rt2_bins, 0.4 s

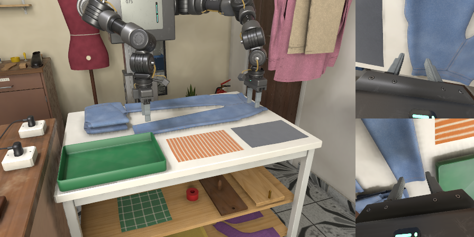R 633 -113 901, 0 0 -100, 100 -1 0, 55. L 619 387 880, 0 0 -100, -100 1 0, 54. Base. Camera 1595 -286 1313, -87 28 -41, 31 95 -2

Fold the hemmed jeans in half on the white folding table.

0 133 128 97 128 128 128 127 129 128 111 128 128 128 129 128 128 128
